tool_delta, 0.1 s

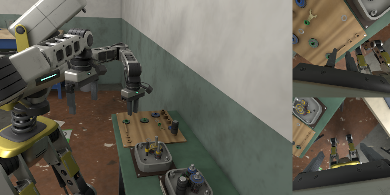R -189 333 690, 0 100 0, -37 0 -93, 110. L -38 504 975, 0 100 0, -67 0 -74, 27. Base. Camera 621, 2 40 92, 100 -5 0

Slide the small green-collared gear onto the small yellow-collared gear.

R500500500 L465482525500500535500
